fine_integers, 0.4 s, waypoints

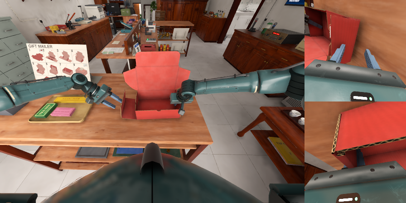R 537 -150 24, 43 1 -90, -4 100 -1, 9. L 510 204 54, 3 -66 -75, -3 75 -66, 60. Base. Head 0 46. Camera 109 0 480, 70 0 -71, 0 -100 0
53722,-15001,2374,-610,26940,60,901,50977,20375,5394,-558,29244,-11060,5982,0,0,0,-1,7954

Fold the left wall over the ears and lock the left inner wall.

53787,-14725,1863,-580,26748,114,0,51284,15931,7129,-567,28511,-12907,6010,-3,5,4,0,7941
